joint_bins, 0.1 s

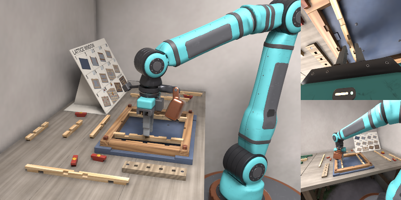R joints -28 -13 123 0 70 -139, 453 212 860, 0 0 -100, -22 -98 0, 24. Camera 398 1089 1264, 5 -95 -32, -100 -7 4

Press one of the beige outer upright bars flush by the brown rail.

128 128 127 128 129 152 55
